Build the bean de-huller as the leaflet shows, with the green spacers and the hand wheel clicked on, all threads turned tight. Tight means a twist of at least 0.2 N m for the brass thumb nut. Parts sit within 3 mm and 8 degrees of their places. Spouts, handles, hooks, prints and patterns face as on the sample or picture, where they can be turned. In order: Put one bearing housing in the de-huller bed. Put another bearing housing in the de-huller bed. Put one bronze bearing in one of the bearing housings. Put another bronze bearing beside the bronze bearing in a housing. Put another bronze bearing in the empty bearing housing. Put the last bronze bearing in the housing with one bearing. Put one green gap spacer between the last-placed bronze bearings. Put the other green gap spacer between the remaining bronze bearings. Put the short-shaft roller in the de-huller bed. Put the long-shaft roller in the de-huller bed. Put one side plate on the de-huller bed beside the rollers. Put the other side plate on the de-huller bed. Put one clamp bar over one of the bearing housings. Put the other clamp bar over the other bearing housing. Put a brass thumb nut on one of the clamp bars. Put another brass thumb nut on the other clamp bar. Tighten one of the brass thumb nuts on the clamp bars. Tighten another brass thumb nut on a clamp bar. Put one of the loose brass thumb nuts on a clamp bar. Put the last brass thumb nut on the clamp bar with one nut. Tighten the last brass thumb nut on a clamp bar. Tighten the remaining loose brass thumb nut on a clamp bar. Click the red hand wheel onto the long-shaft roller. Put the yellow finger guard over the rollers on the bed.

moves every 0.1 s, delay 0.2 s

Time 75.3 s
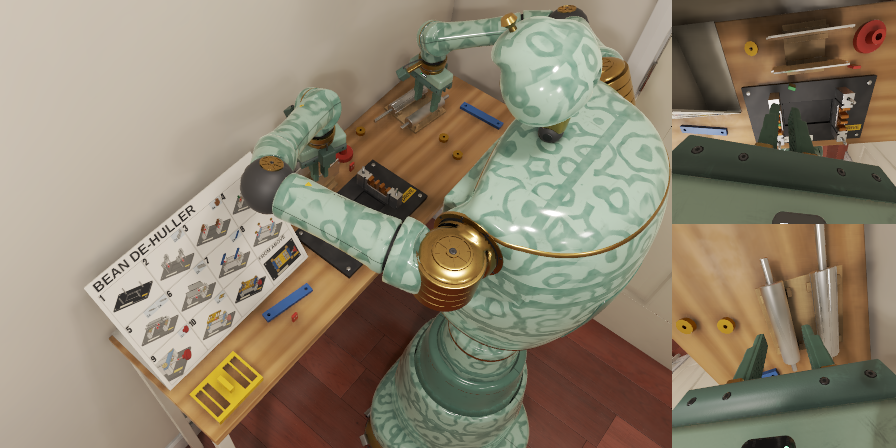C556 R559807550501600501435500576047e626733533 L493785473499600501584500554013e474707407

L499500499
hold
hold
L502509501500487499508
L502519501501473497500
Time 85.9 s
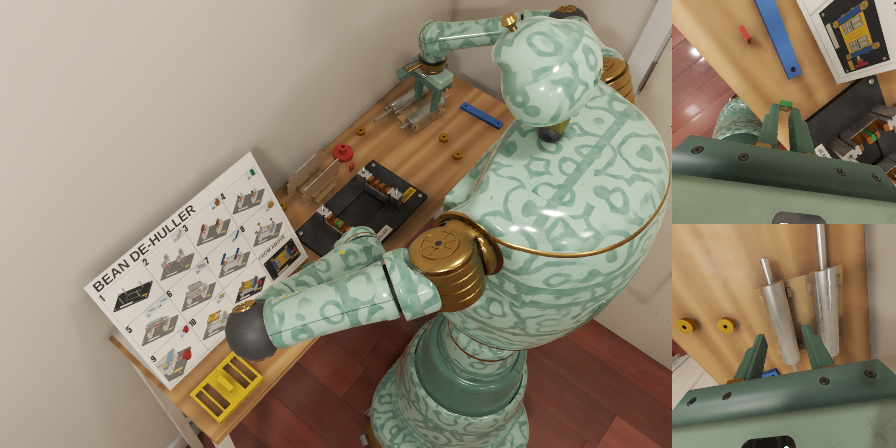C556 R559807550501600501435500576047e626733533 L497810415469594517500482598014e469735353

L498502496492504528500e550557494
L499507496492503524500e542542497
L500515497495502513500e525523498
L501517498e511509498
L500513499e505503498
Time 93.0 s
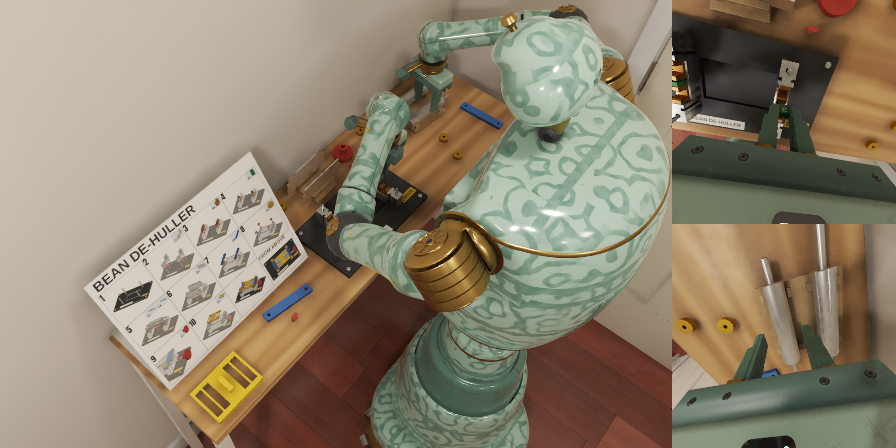C556 R559807550501600501435500576047e626733533 L526802484499600502565499576015e507760414

L499500496499500499500
L500500497
L500501499
L500503499
L500504499
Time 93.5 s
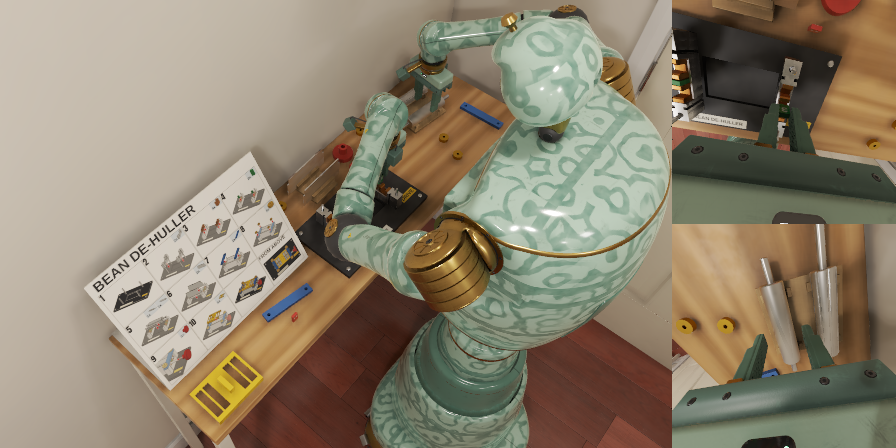C556 R559807550501600501435500576047e626733533 L525802483500600501565499576015e506760414

L500506499
L500509500
L500510500
L501509500
L500506499
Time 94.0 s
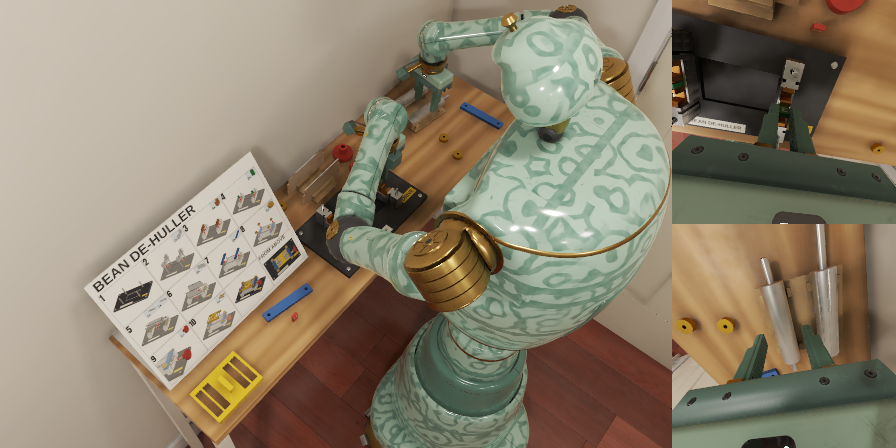C556 R559807550501600501435500576047e626733533 L525805483500600501565499576015e507761413

L500504499
L500502500
hold
hold
hold
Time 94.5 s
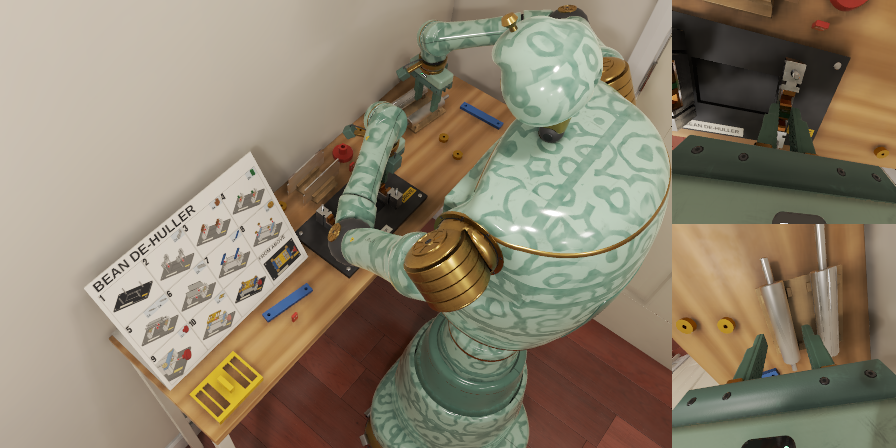C556 R559807550501600501435500576047e626733533 L525808483500600501565499576015e508762413

R500508499 L500501499500500500506
R501516499500499500500 L499499499500499500500
R501519500 L497489496500496500500
R502518500500499500500 L493478489500492500515
R501511499 L482478474500487500500
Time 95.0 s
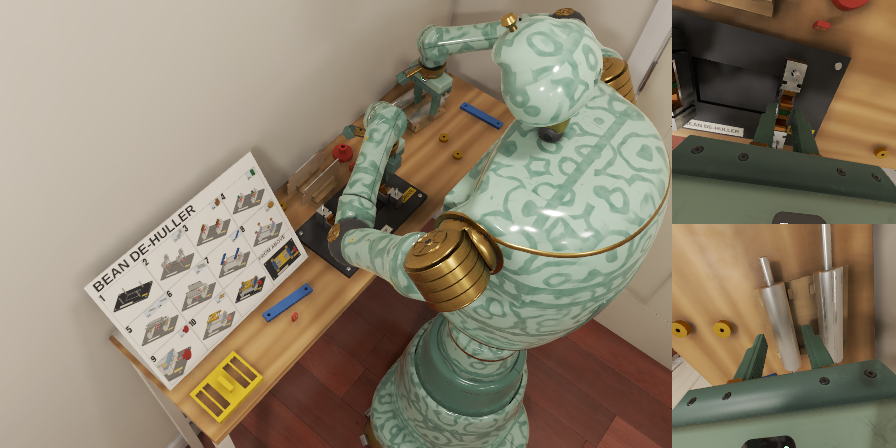C556 R559812550501600501435500576047e625734533 L525807483500600501564499577021e508762412

R500506498500500500475 L472484459500482500500
L466492451499478500500e466502456
L465497449499476499500e469501452
L466499449499475499500e472499449
L465500449499474500500e476495447
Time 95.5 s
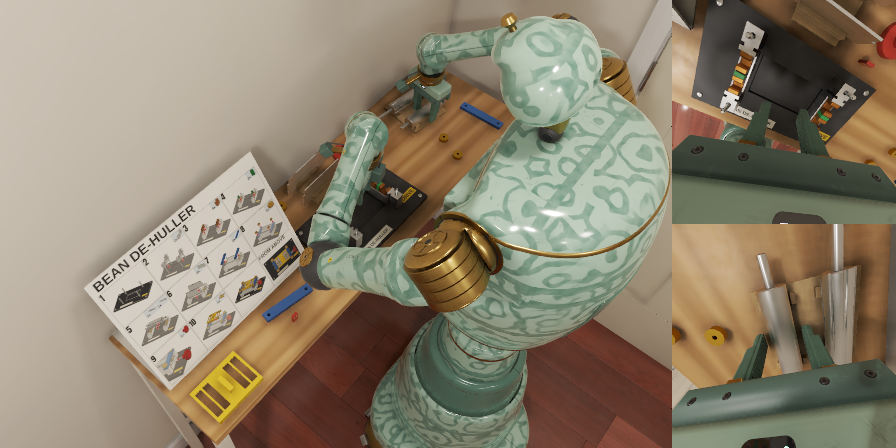C556 R559816550501600501434500575047e624737532 L512799465500600502537498593036e494762399

L464500448499473500500e480493445
L465500448499473499500e485491445
L465501449499473499500e489489444
L465501449499474500500e493487445
L465502449499475500500e497486446
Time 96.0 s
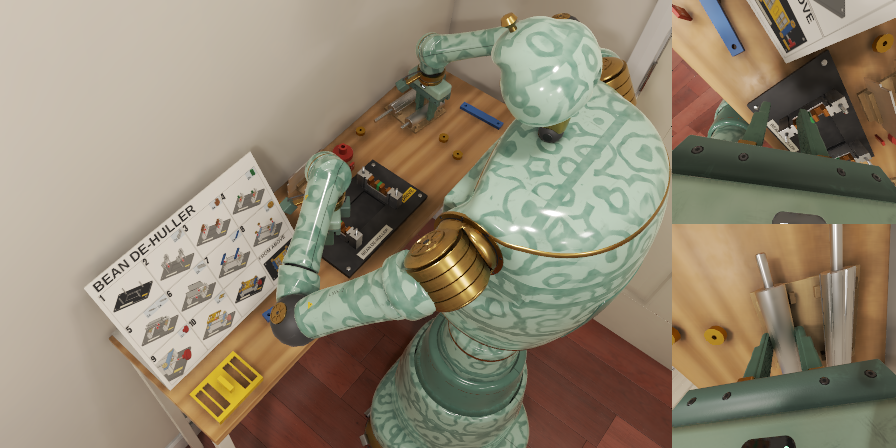C556 R559816550501600501434500575030e624737532 L493799438500600502490498599036e483760370

L466505451499475499500e501485449
L470518457499477500500e508491457
L475531464499479500500e513499467
L485534478500484500500
L493529490500489501500
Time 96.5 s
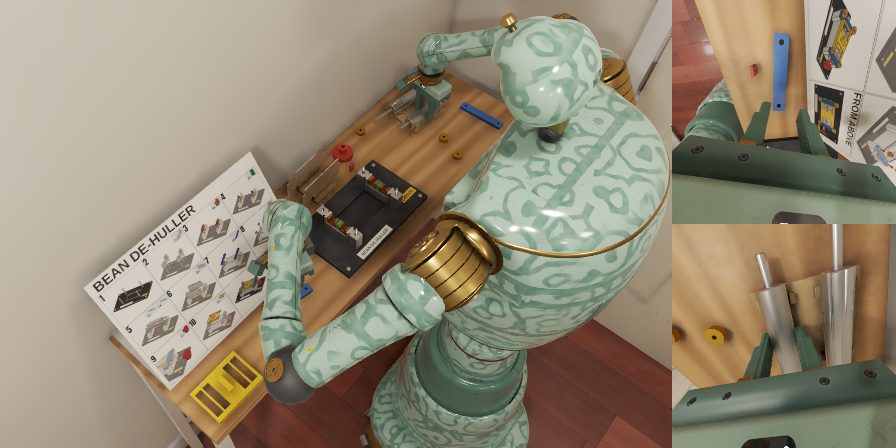C556 R559816550501600501434500575030e624737532 L476804413500600501447500585036e482753342

L499517498500495501500
hold
L501500500500500500500
hold
R501497500
R500488500
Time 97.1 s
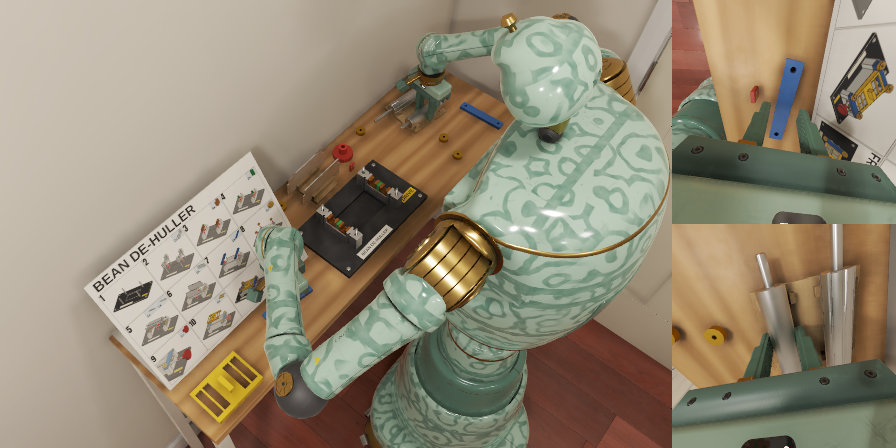C556 R559816550501600501434500575030e624737532 L473815409500600500436500577036e487756338

R499477496
R494469481500499501500
R489467465500498501500
R484475451500497500500
R481484443 L500500499
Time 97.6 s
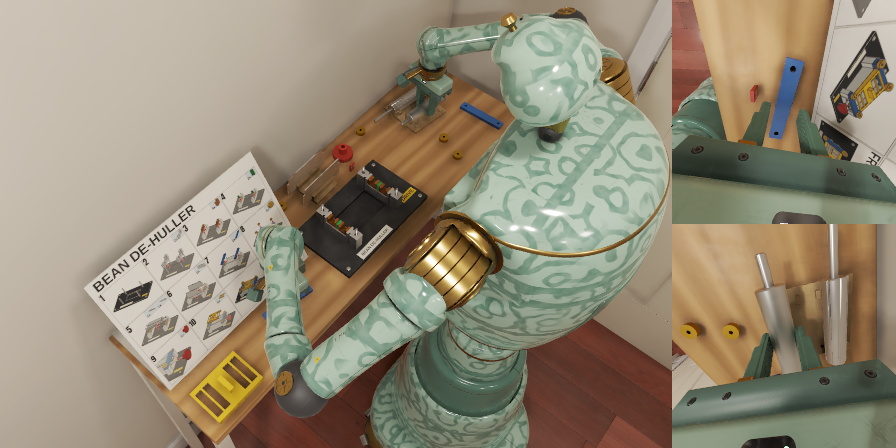C556 R558808545500600501434500575030e626734533 L473815409500600500436500577036e487756338

R480491440499498500500
R478492441499497501500
R475493442499497501500
R472493444500497500500
R467494446500497500500
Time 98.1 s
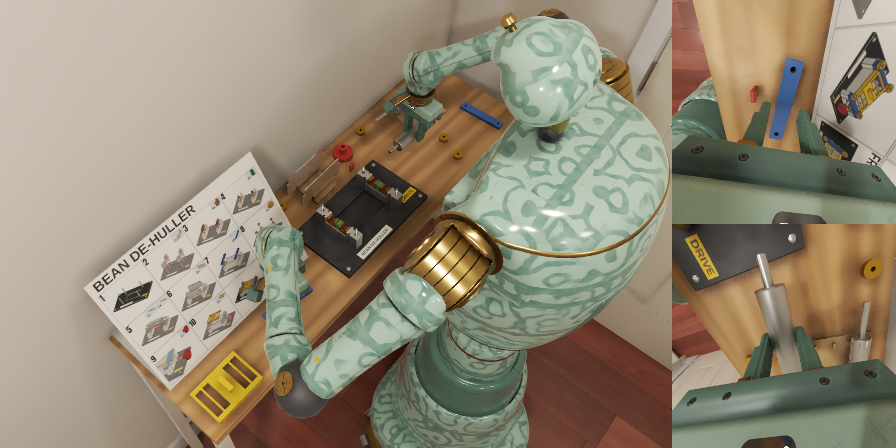C556 R547802516500600501430500571030e617735533 L473815409500600500436500577036e487756338

R463495448499497501500
R460496452499497501500
R457496455500497500500
R456498458500498500500
R458501460499498501500
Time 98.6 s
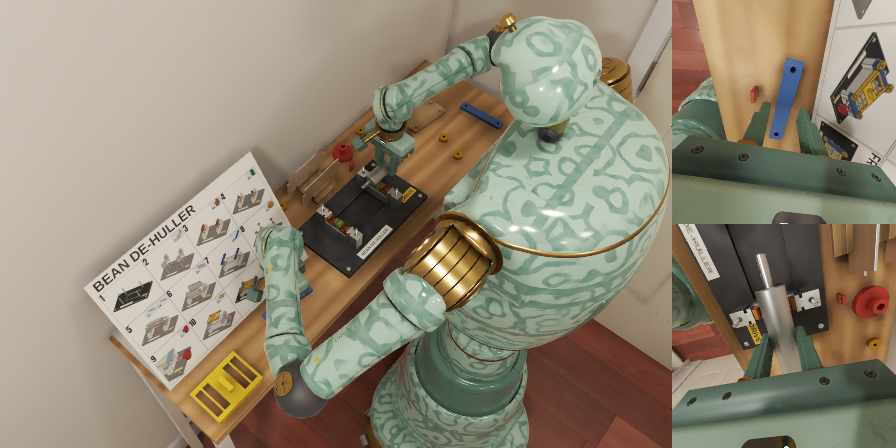C556 R528801489501600500426500568030e592739526 L473815409500600500436500577036e487756338

R468506470
R481511481500499501500
R492507492
R498501498
R500498500
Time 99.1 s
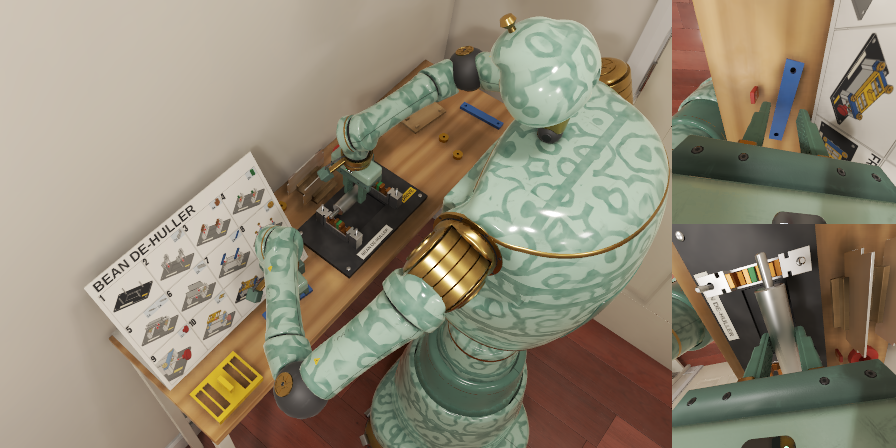C556 R511805473501600500425500566030e571742511 L473815409500600500436500577036e487756338

hold
R501498500
R501501501
R500504501500501500500
R500504500
R500503499
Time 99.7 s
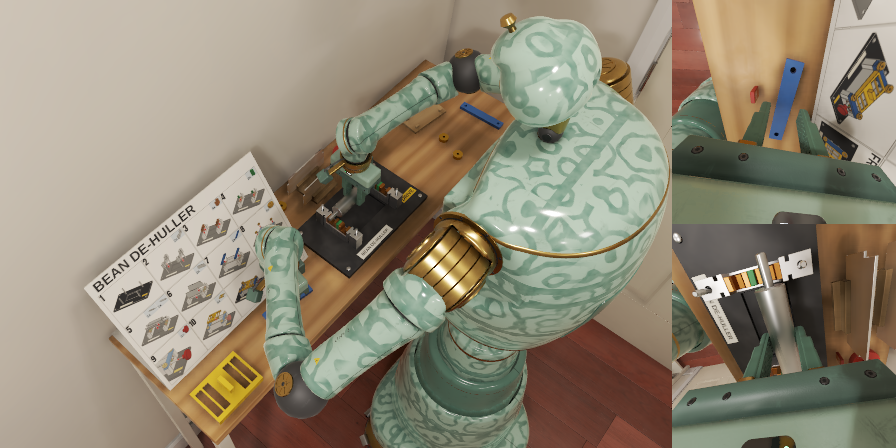C556 R511807473500600500425500566030e571743510 L473815409500600500436500577036e487756338

R501505500
R501508500
R501506500
R501502499
R500499500
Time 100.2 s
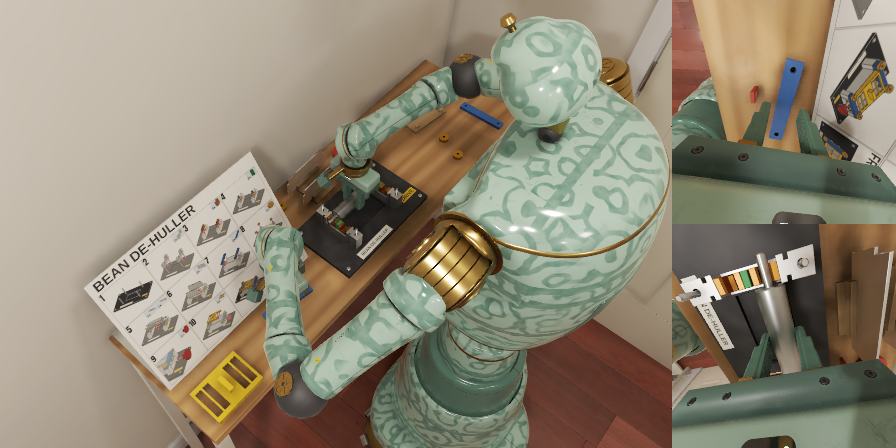C556 R510811473500600500425500566030e571746509 L473815409500600500436500577036e487756338

hold
hold
R500500500500500500510
R500500500500500500507
hold
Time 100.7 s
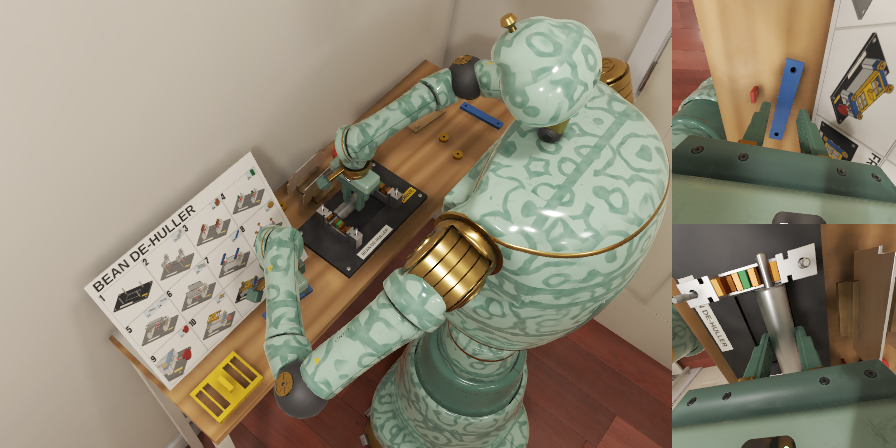C556 R510812473501600501425500566030e571746508 L473815409500600500436500577036e487756338

R501500500
R501499500
R501490500
R501480501
R503473507
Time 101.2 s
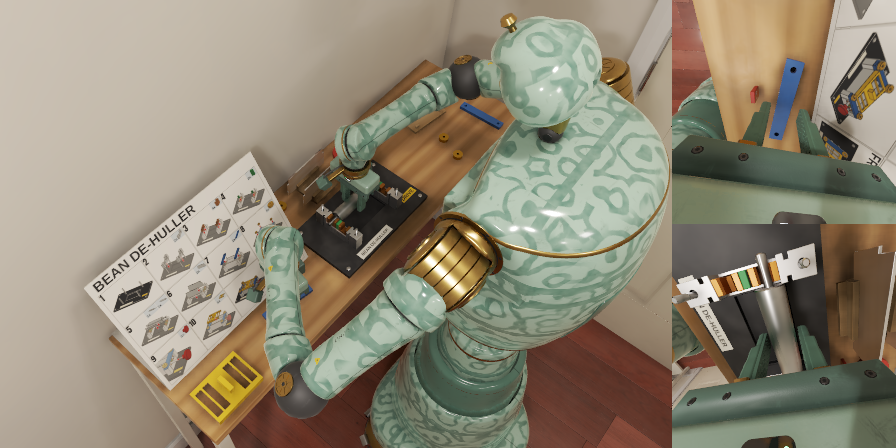C556 R510811473501600501425500566037e571746508 L473815409500600500436500577036e487756338

R507472515500500500510
R513477532500501500500
R520486548500502500500
R523493557500502500500
R524498557500502499500
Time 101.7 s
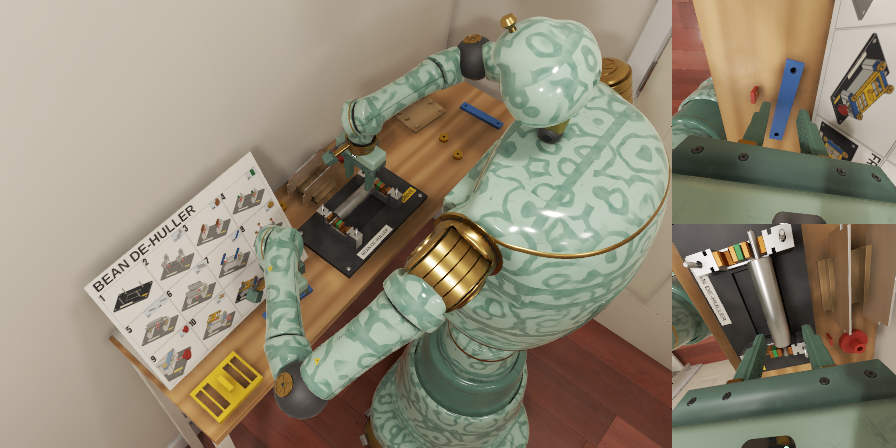C556 R514799483500600501426499567047e575739516 L473815409500600501436500577036e487756338

R524500556500502499500
R524501557500503500500
R524501557500503500500
R524501557
R523500556501502499500
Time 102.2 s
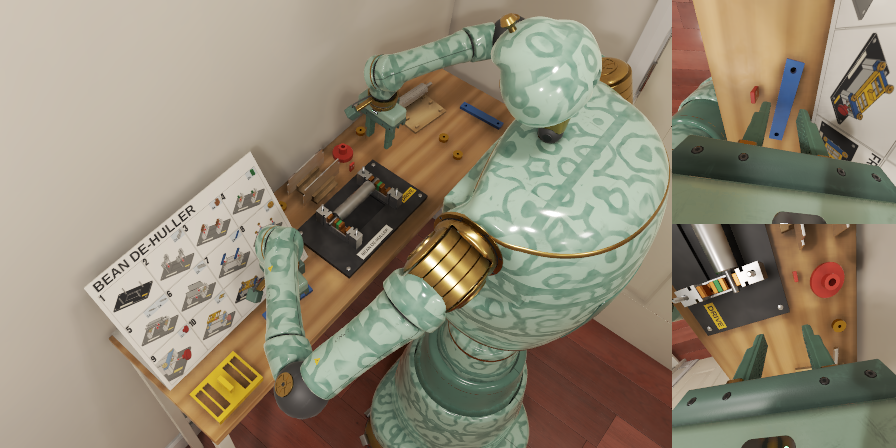C556 R528798514500600500429500570047e595735529 L473815409500600501436500577036e487756338

R524500556501503499500
R524500556
R524502556500502500500
R523507555500502500500
R521514550501502500500
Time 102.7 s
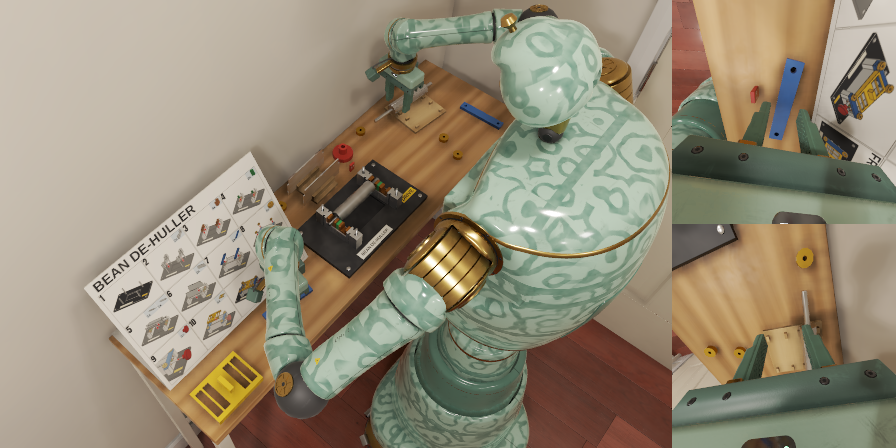C556 R541798544501600500432500573047e609733533 L473815409500600501436500577036e487756338

R515522534501502500500
R508524517
R503516505
R500505501
hold
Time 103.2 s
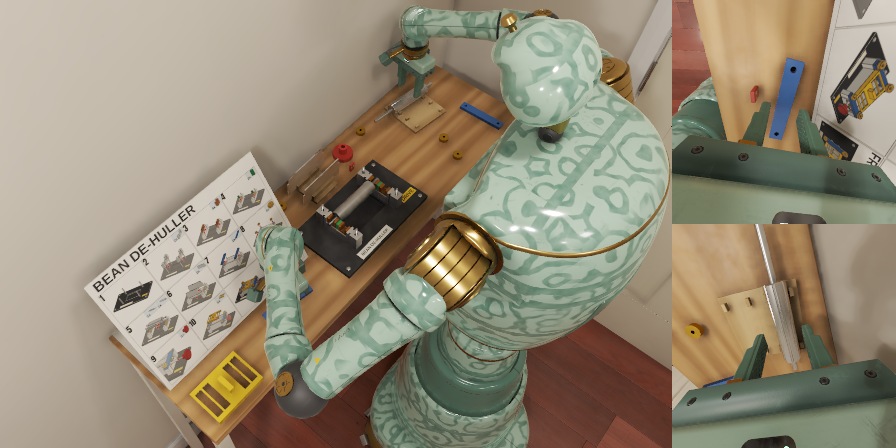C556 R549807563501600500434500575047e612735533 L473815409500600500436500577036e487756338

hold
R509499500500487500500
R517499501500473500500
R521499501500466500500
R520499501500464500500
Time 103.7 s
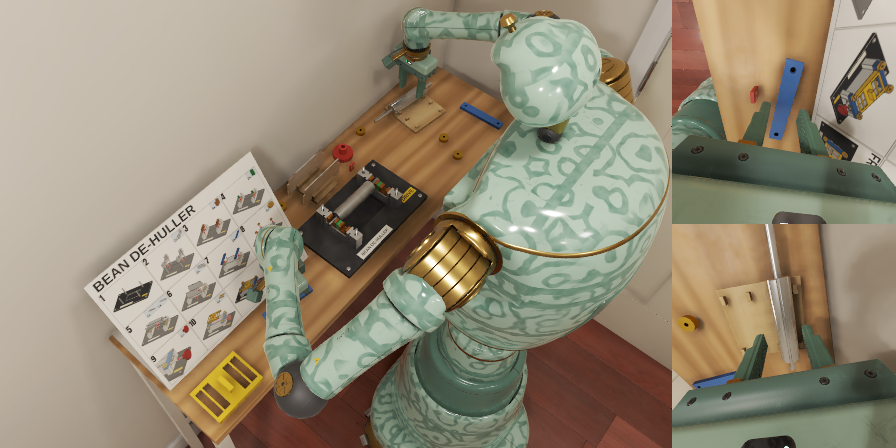C556 R551807563501600501425500566047e613736533 L473815409500600500436500577036e487756338

R519499500499463500500
R518499500499463500500
R518499501500463500500
R519499501500463500500
R519499500499463500500
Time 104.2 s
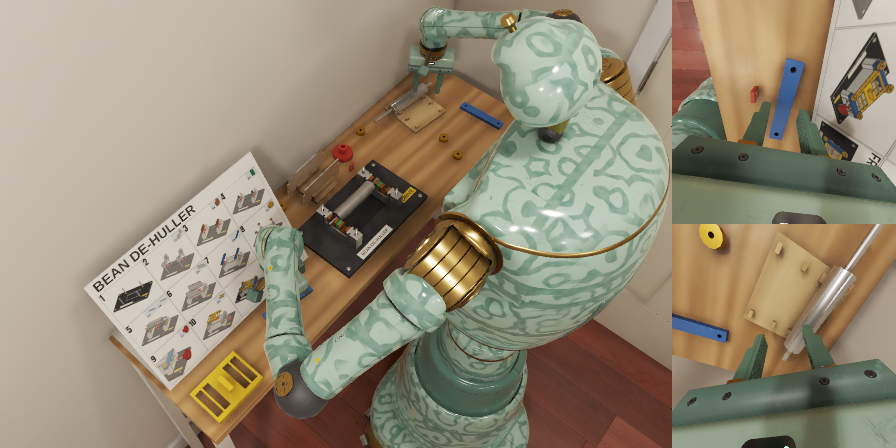C556 R560807563500600500401500511047e623735533 L473815409500600500436500577036e487756338

R519499500499464500500
R520499501500466500500
R518499501500470500500
R512499501500481500500
hold
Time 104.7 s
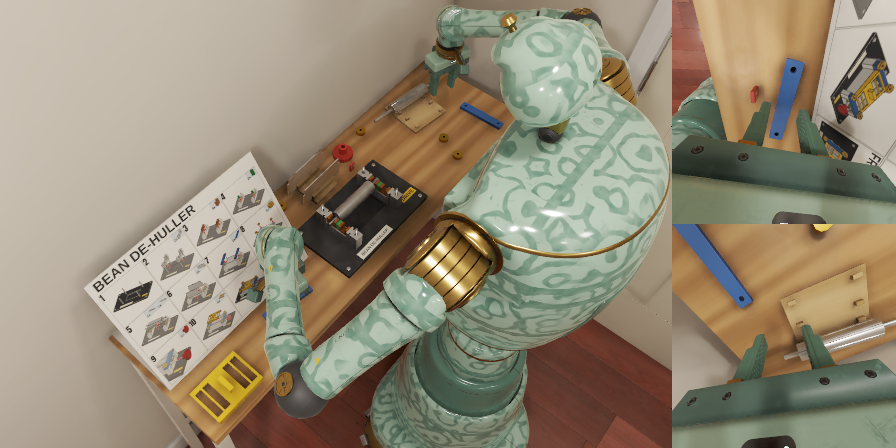C556 R571807563500600501418501442047e633734532 L473815409500600500436500577036e487756338

hold
hold
R493500490
R484500480
R475499470
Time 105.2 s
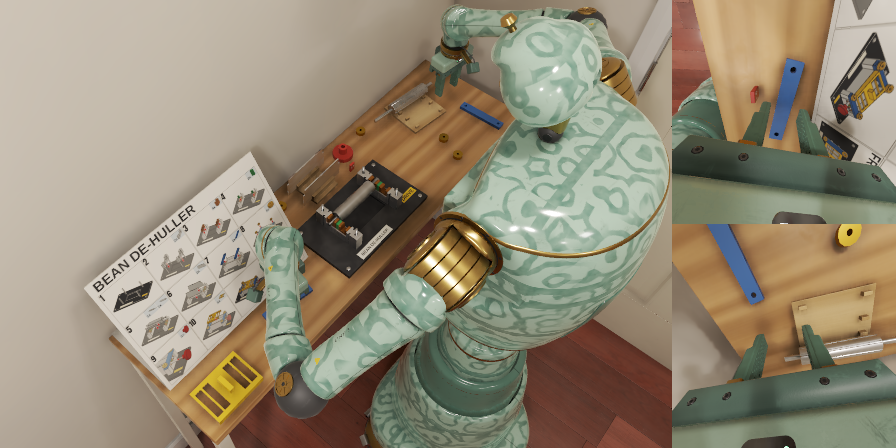C556 R573806563500600501425501434047e635733532 L473815409500600500436500577036e487756338

R471499465499501500500
R475499469
R481499477500501500500
R490500487
hold
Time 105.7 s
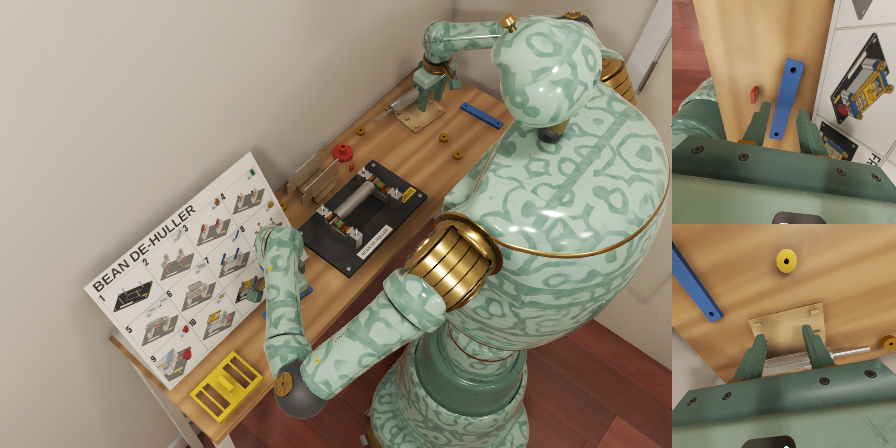C556 R560806548500600500424500435047e629736532 L473815409500600500436500577036e487756338

hold
hold
hold
R496499507500517500500
R492499513500534500500
R490499515500541500500
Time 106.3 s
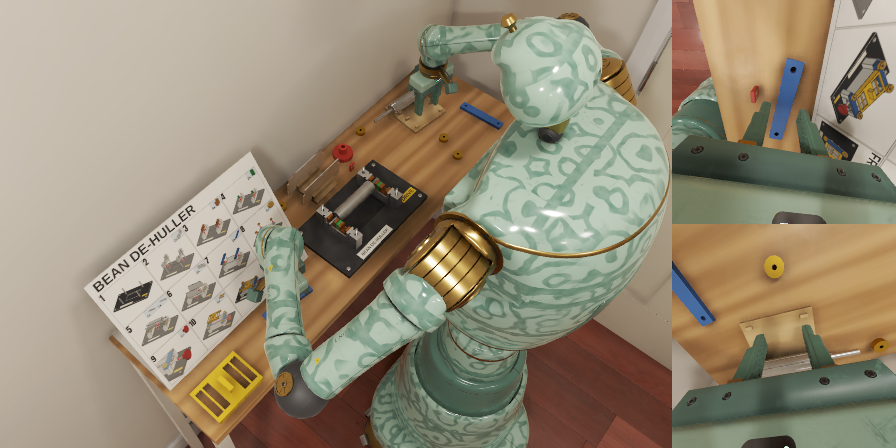C556 R559807546500600500422501437047e627737532 L473815409500600500436500577036e487756338

R490500515501542500500
R491500514501543500500
R491499513501543500500
R491499513501543500500
R491499514501542500500e486496501
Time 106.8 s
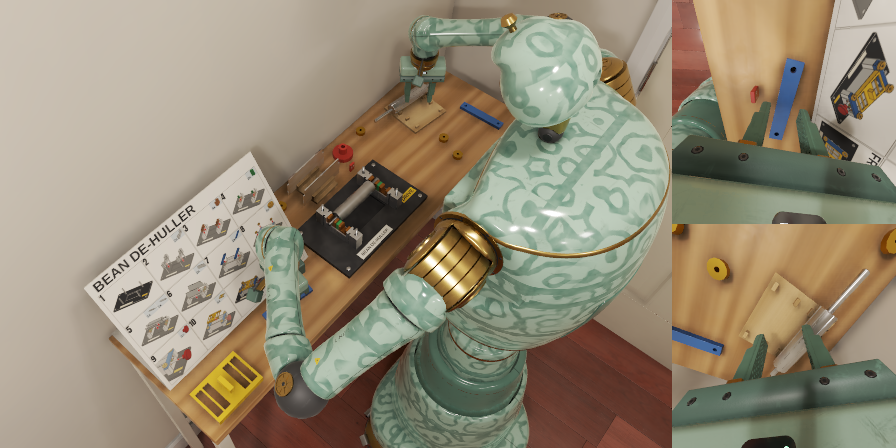C556 R554806554500600500400500501047e621737532 L473815409500600500436500577036e487756338

R491499515500541500500
R491499514500538500500
R495500509501523500500
R498500503501508500500
hold
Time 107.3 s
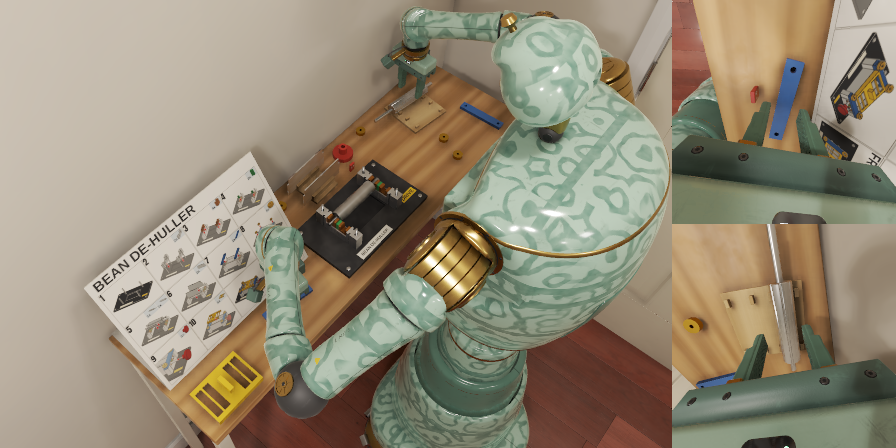C556 R549806562500600500432500573047e613736532 L473815409500600500436500577036e487756338

hold
R501507500
R501515500
R501519499
R501517499
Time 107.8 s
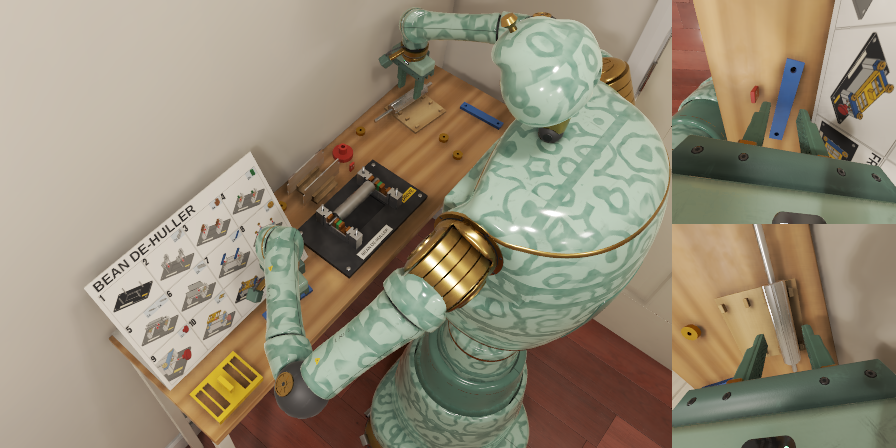C556 R549807562500600501434500575047e612737532 L473815409500600500436500577036e487756338

R501512500
R500506500500500501500
hold
hold
hold
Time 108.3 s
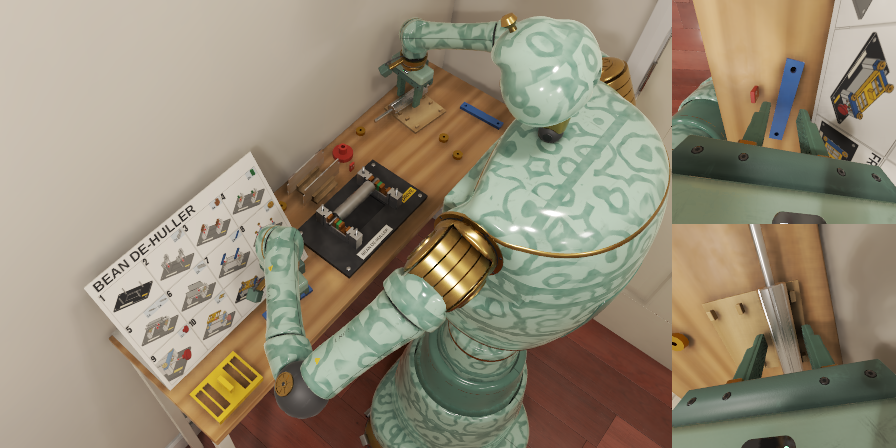C556 R549815562500600500434499575047e610740530 L473815409500600500436500577036e487756338

R500499500500500500475
hold
hold
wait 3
R501488499500498500490
R500475499501493501500
